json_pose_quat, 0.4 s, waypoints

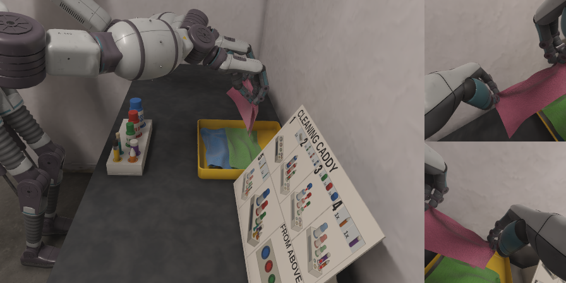R 910 -249 189, 37 1 -93, 93 -2 37, 0, tips 24 47 152, 37 58 154, 7 56 152. L 901 -48 181, 37 1 -93, -93 0 -37, 0, tips 24 -59 151, 30 -78 153, 5 -66 154. Base. Camera 716 -1167 611, 6 84 -54, 100 -4 6
{"right": {"position": [0.910, -0.249, 0.189], "rotation": [0.128, 0.700, 0.689, 0.138], "gripper": 0.000, "thumb": [0.024, 0.047, 0.152], "index": [0.037, 0.058, 0.154], "middle": [0.007, 0.056, 0.152]}, "left": {"position": [0.901, -0.048, 0.181], "rotation": [0.135, -0.694, 0.696, -0.129], "gripper": 0.000, "thumb": [0.024, -0.059, 0.151], "index": [0.030, -0.078, 0.153], "middle": [0.005, -0.066, 0.154]}, "base": [0.000, 0.000, 0.000]}

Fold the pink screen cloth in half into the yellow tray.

{"right": {"position": [0.937, -0.307, 0.186], "rotation": [0.138, 0.698, 0.688, 0.145], "thumb": [0.025, 0.072, 0.141], "index": [0.028, 0.044, 0.147], "middle": [0.007, 0.051, 0.149]}, "left": {"position": [0.928, -0.107, 0.178], "rotation": [0.141, -0.690, 0.696, -0.140], "thumb": [0.025, -0.082, 0.140], "index": [0.030, -0.064, 0.148], "middle": [0.007, -0.057, 0.149]}}
